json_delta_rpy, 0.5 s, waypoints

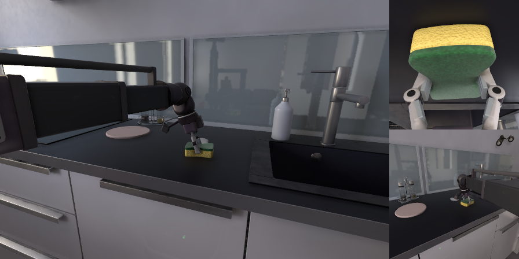R 807 -204 944, 9 -33 -94, 98 19 2, 46. Camera 212 -385 1174, 92 31 -26, 32 -95 2

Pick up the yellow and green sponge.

{"arm": {"position": {"x": 0.5, "y": -0.6, "z": 14.2}, "rotation": {"roll": 0.1, "pitch": 0.0, "yaw": 0.0}, "grip": 0.64}}
